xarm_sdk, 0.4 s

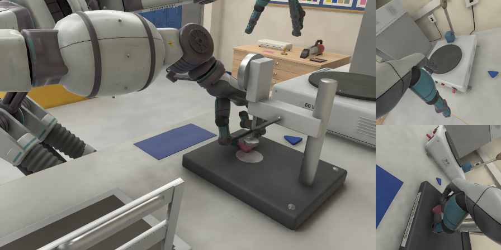R 636 -454 900, 24 -35 -91, 87 50 4, 23, tips 24 28 134, 25 87 136, 8 56 80. L 745 -117 1113, 0 0 -100, -100 0 0, 119, tips 22 14 152, 30 -130 154, 6 -130 154. Camera 495 -1090 1224, 1 91 -41, 100 1 4
right.set_servo_cartesian([636.2, -454.1, 900.0, 177.5, 24.8, 118.8])
right.set_gripper_position(164)
right.move_thumb(23.9, 27.8, 133.5)
right.move_index(25.2, 86.7, 135.8)
right.move_middle(8.4, 55.6, 80.3)
left.set_servo_cartesian([744.5, -117.5, 1113.2, -180.0, 0.0, -90.0])
left.set_gripper_position(850)
left.move_thumb(21.5, 13.5, 151.9)
left.move_index(29.9, -129.7, 153.6)
left.move_middle(5.8, -130.2, 154.5)

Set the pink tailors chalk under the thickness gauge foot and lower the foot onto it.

right.set_servo_cartesian([604.8, -447.2, 908.5, 179.9, 29.9, 119.9])
right.set_gripper_position(274)
right.move_thumb(20.9, 16.5, 146.3)
right.move_index(22.5, 96.9, 145.2)
right.move_middle(8.4, 54.7, 91.4)
left.set_servo_cartesian([744.4, -117.5, 1113.3, -180.0, 0.0, -90.0])
